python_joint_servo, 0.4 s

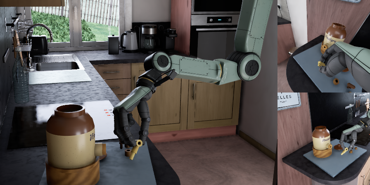R joints -26 3 99 24 -63 1, 497 334 98, -17 36 -92, 87 49 3, 12, tips 19 39 148, 31 71 149, 8 69 149, -13 51 67. Torso joints 735. Camera 440 1354 514, 5 -97 -26, -100 -5 0
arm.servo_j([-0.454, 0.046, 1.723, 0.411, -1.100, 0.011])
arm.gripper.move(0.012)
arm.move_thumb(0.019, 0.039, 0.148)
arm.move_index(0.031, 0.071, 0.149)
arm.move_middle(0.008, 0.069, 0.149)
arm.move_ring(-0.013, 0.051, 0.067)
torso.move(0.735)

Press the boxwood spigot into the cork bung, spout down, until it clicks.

arm.servo_j([-0.493, -0.041, 1.660, 0.536, -0.733, 0.078])
arm.gripper.move(0.000)
arm.move_thumb(0.023, 0.069, 0.136)
arm.move_index(0.028, 0.055, 0.143)
arm.move_middle(0.007, 0.055, 0.142)
